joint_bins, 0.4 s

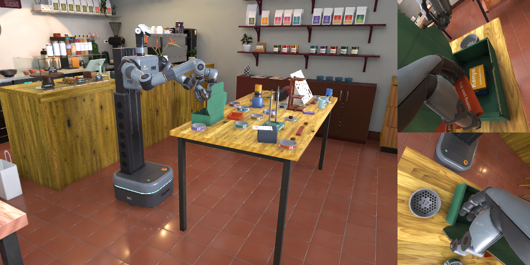R joints 64 38 -37 80 77 -102 -115, 672 -152 203, 57 -1 -82, -75 39 -53, 50, tips 17 14 124, 27 80 125, 6 80 124, -16 80 121. L joints 39 31 -24 98 64 -83 -24, 605 87 132, 1 0 -100, -39 92 0, 80, tips 16 1 124, 28 -95 125, 6 -95 125, -17 -95 121. Torso joints 632. Base. Camera 1518 -1898 615, -43 85 -32, 89 45 0

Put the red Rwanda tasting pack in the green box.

128 128 128 128 128 128 128 131 128 128 128 128 128 128 128 128 128 128 128 128 169 95 104 59 154 126 58 173 128 128 128 128 128 128 128 128 128 128 128 128 128 128 128 128
